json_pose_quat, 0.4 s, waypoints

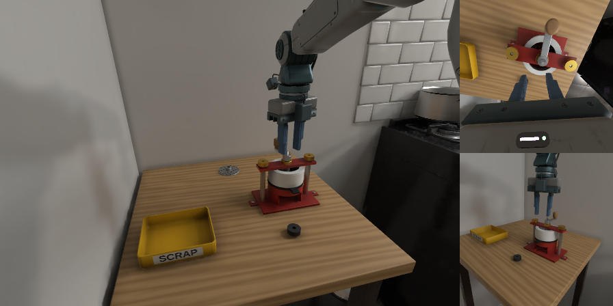R 626 -97 176, 0 0 -100, 29 -96 0, 36. Camera 123 159 407, 90 -18 -41, -22 -98 -4
{"arm": {"position": [0.626, -0.097, 0.176], "rotation": [0.001, 0.990, 0.144, -0.002], "gripper": 0.036}}

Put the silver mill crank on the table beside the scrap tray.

{"arm": {"position": [0.655, -0.105, 0.176], "rotation": [0.000, 1.000, 0.008, -0.003]}}
